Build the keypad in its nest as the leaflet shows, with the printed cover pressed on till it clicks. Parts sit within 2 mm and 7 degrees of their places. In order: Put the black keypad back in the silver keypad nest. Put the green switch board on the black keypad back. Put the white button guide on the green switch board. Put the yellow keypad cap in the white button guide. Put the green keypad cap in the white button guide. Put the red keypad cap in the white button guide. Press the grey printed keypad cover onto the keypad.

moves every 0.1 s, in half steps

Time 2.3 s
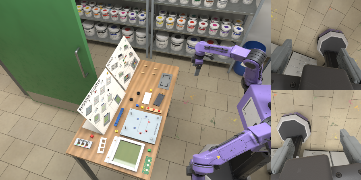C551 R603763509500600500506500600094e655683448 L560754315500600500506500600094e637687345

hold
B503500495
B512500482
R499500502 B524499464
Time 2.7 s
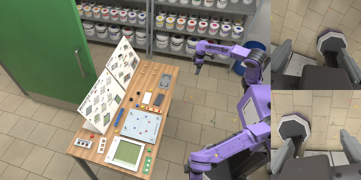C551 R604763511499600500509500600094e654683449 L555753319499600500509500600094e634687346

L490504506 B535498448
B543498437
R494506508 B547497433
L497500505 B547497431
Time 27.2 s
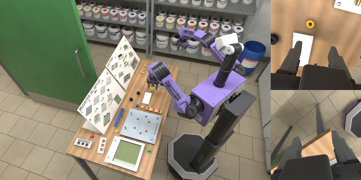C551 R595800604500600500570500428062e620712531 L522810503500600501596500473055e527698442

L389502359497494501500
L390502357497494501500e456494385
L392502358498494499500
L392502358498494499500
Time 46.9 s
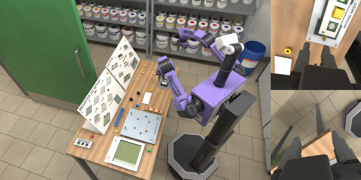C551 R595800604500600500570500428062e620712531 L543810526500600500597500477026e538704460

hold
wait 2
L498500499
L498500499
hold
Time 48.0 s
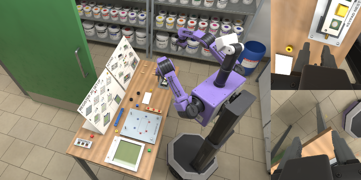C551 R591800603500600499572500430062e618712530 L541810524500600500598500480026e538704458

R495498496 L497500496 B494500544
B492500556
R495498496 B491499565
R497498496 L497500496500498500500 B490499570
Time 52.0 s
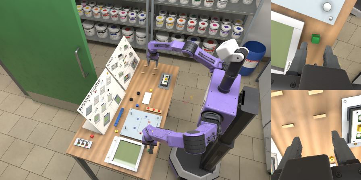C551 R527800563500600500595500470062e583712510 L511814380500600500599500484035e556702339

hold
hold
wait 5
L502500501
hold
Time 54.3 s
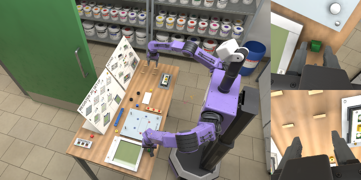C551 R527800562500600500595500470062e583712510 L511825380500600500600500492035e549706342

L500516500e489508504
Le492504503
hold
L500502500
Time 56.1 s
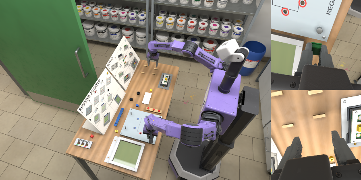C551 R527799563500600500595500470062e583712510 L514809397500600499596500473017e553698346

L513512578501516498500
L509510545
hold
hold
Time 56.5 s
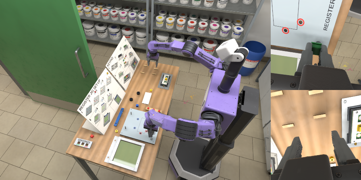C551 R527799563500600500595500470062e583712510 L515810404500600500595500469017e549698353

hold
hold
B501500500
B510500500
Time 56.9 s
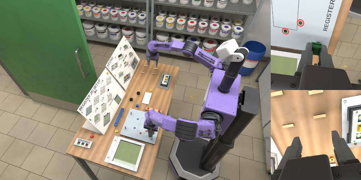C551 R526799563500600500595500470062e583712510 L515810405500600500595500468017e549698353

B525500500
B538500501
B542500502
B536500501
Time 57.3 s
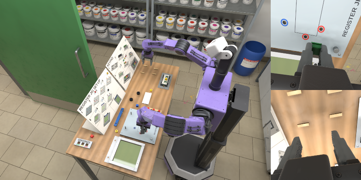C551 R512800569500600499595500469062e571712515 L500810411500600500595499468017e537698359

B522500501
B510500496
B508500482
R516490495 L513494495 B515500464
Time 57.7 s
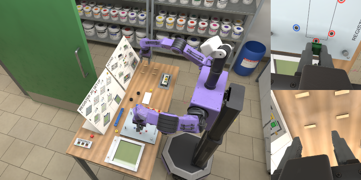C551 R513798573500600500594500467062e566712518 L496810416500600500594500466017e529698362

R502502505 L499500506500502500500 B524499448
B531498437
R489514513 L487506514 B535498430
B536498429
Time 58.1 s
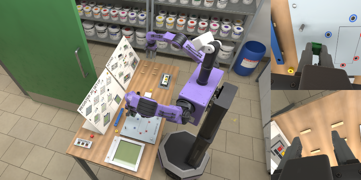C551 R527801598500600499587499450062e571712532 L481811447501600499586499448017e507698385

B535498429
B532498433
B528498442
B522499456
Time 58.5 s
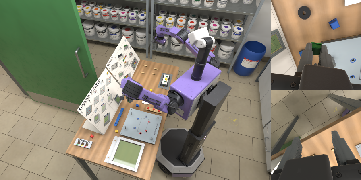C551 R548800618500600500576500435062e578712546 L475810477500600500575500433017e488698413

B515499472
R498494495 L501498494 B507500487
R500492491 L503496488502498501500
L503498490
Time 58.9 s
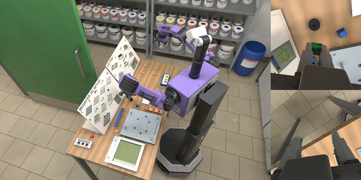C551 R551799621500600500574500432062e580712549 L474810483500600500573500431017e483698422

hold
hold
hold
hold
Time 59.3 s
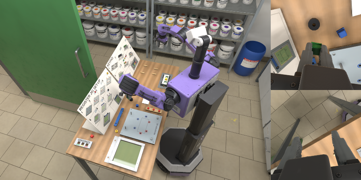C551 R551800621500600500574500432062e580712549 L474810483500600500573500432017e484698421

hold
hold
hold
hold
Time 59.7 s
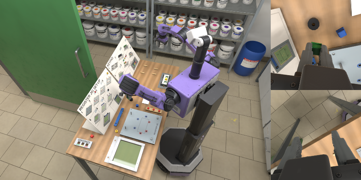C551 R551799621500600500574500432062e580712549 L475810482500600500573500432017e484698421

hold
Le483520480
Le468544460
Le457566443
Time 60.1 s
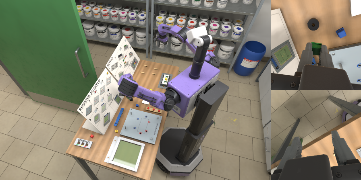C551 R551800621500600500574500432062e580712549 L475810483500600500573500431017e482700419

Le454578440
Le456586440
L500500500e459588447
R518500504500502500500 L517500511e469562476
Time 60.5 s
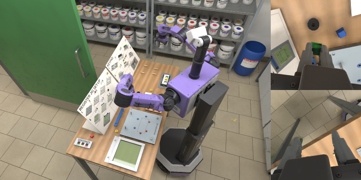C551 R551800621500600500574500432062e580712549 L475810483500600500573500431017e475713410

R543500512500506500500 L542502527500498500500e482524518
R576500522500512500500 L576502550500492500500e494484566
R608502533500518500500 L606504570500486500500e505462607
R630502539500524500500 L628504585500482500500e515452632
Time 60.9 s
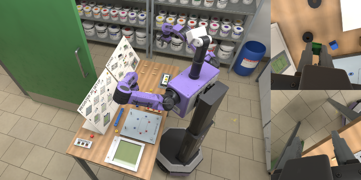C551 R562800624500600500569500428062e583710550 L485811490500600499576500435017e473714417

R638500541500528500500 L638506590500478500500e528452647
R629500537500526500500 L641506589503476499500e541458652
R609500531500520500500 L641506589503474499500e553466651
R578500523 L643506590502474496500e564474647
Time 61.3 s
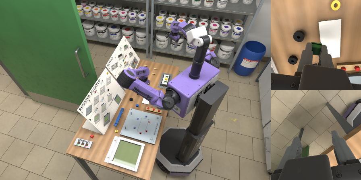C551 R581800630499600500559500420062e590708554 L506811504499600499583501445017e478706440

L643506590502476496500e574482641
L643508590501476498500e582490636
R506500501 L643508590501476498500e590498626
L643508590501474498500e596506618
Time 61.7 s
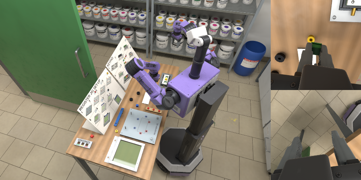C551 R585800631499600500558500419062e592707556 L528813517499600499590500456017e490704461

L643508590501474498500e600514609
L636512587503478499500e594526599
L625518581503482499500e584538588
L596530563
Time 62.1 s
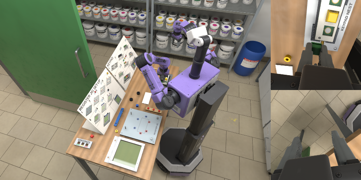C551 R586800631499600500558500419062e592707556 L548815530499600499594500467017e505707477

L563542540
L531538519
hold
hold
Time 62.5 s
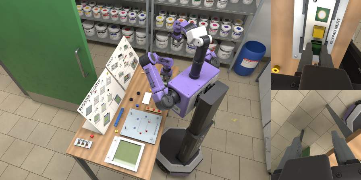C551 R585800631500600500558500419062e592707556 L554820534500600500595500468017e511712484

hold
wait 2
L500502500
L500506500
L500508500
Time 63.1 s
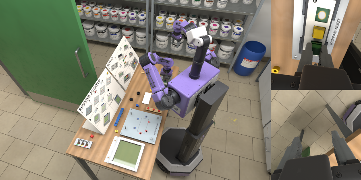C551 R585800631500600500558500419062e592707556 L554820534500600500595500468017e511713484

L500512500
L500512500
L500514500
hold
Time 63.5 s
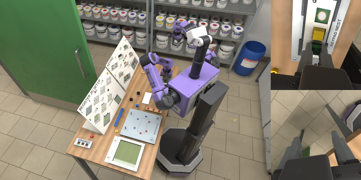C551 R585800631500600500558500419062e592707556 L554822534500600500595500468017e512713485

hold
hold
hold
hold
L500502500498500499510
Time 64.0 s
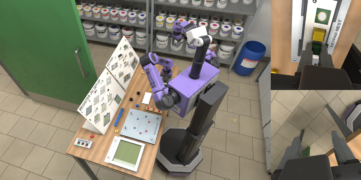C551 R585800631500600500558500419062e592707556 L554823534500600500595500468018e512714485

L500502500498500499509
hold
hold
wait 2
R522498504500504500500 L495470497
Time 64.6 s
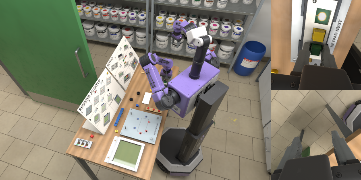C551 R585800631500600500558500419062e592707556 L554823534500600499595499468026e511714485

R548498510500508500500 L486444493
R585498517500516500500 L451428474502500501500e453452446
R611500523500522500500 L415434451e429450423
R629500528501526498500 L380454432502502501500e406458405
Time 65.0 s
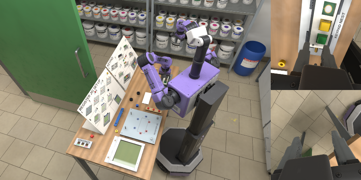C551 R595800633499600500553500415062e596706558 L548814531500600500595500468026e506708479

R631500528501526498500 L361474421503502499500e399470393
R619500525501522498500 L354488415504504497500e397482383
R599500520500518500500 L354496413505506498503e402492374
R567500513 L357498405505506498500e408500361
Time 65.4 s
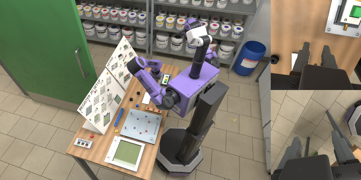C551 R614800637500600500542500409062e604707563 L527811519501600502594500466029e491704462

L361500398505506498500e416508350
R514498503 L367502390506506496500e424516336
L370502383506506496500e438528322
L377502378508506497500e451540309
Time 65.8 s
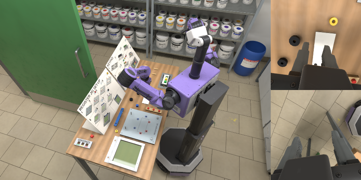C551 R619800638500600500540500408062e606707564 L505811504503600506593500463029e478706438

L384502372507506499500e468558297
L392502367505506498500e487578286
L401502369505506498500e508600288
L429504396504506497500e517600330
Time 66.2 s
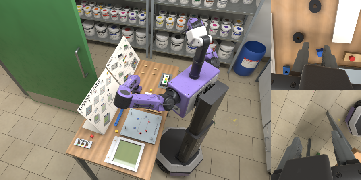C551 R619800638500600500540500408062e606707564 L487810484504599511592500461029e474717405

L457504430e516590385
L477504455499504497500e509628413
L484502470e512692421
L485502477500502500500e520722441
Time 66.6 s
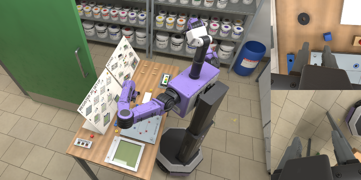C551 R619800638500600500540500408062e606707564 L481810475506599512591499459029e476736387

L483504476e528690460
L480504472e534632472
L479504470499500502500e535586475
L481502471e532562480
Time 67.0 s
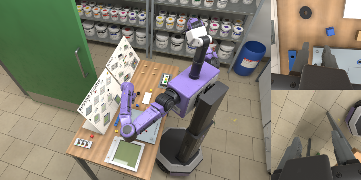C551 R618799638500600500540500408062e606707564 L479811472506599513591500458029e481762381

L482500473500502500500
L481502471
L466500448503502499500
L445502413503504499500
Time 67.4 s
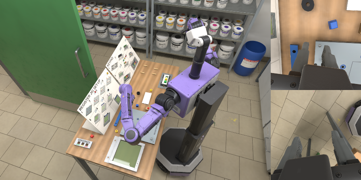C551 R619800638500600500540500408062e606707564 L476811467507599514590500457029e486770378

L427500382505504498500e605586458
L415502360505506498503e604572464
L410502351504506495500e593556470
L411502350504506495500e572538480
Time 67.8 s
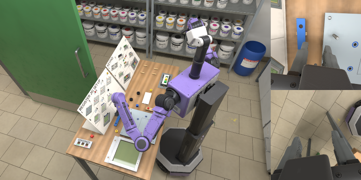C551 R619799638500600500540500408062e606707564 L464810449509598518589500454032e502782372

L411502350504506495500e552516481
L410502351505506498500e534496481
L408502352505506498500e515484483
L407500354506506496500e500470482
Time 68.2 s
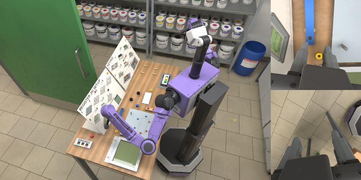C551 R619800638500600500540500408062e606707564 L450811427511597520588500452032e508784369

L402500359506506496500e479468492
L396498362506506496500e462468501
L385498375505506498500e438468517
L376498390505506498500e417448524
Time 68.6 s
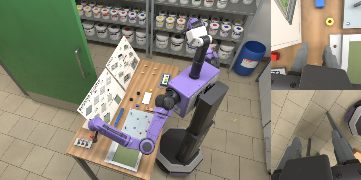C551 R619800638500600500540500408062e606707564 L434811406515596524586500449032e504779369

L368500442504506497500
R500500500 L367500504504506497503e387404549
L380506550e393390555
L399510569e408382555
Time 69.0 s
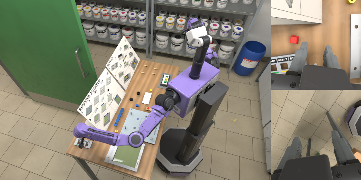C551 R618799638500600500540500408062e606707564 L415812402519594526584498445035e487767375

L428510556497498505500e436400544
hold
L477502511
hold
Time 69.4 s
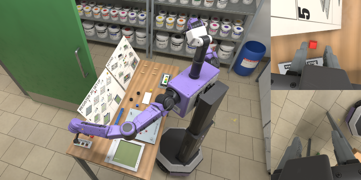C551 R619800638500600500540500408062e606707564 L407813409518595526584499446035e479754381

hold
hold
L496526498489498508500
L494550495480498514500
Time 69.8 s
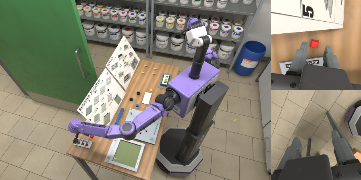C551 R618800638500600500540500408062e606707564 L406814409516595525584500446035e479754381

L496566494477498515500
L496566498483498512500
L501556503
L503544504
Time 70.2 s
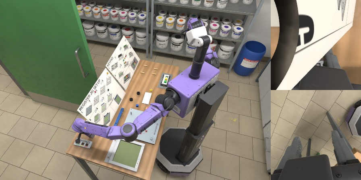C551 R619799638500600500540500408062e606707564 L405823408510598515585500447035e480756380

L501526503
L502514501499500502500
hold
L500502500499500502474
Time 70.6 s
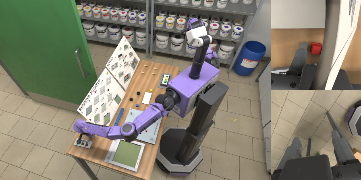C551 R619800638500600500540500408062e606707564 L406827409509599515585500447035e480756380

hold
hold
hold
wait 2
L502474501
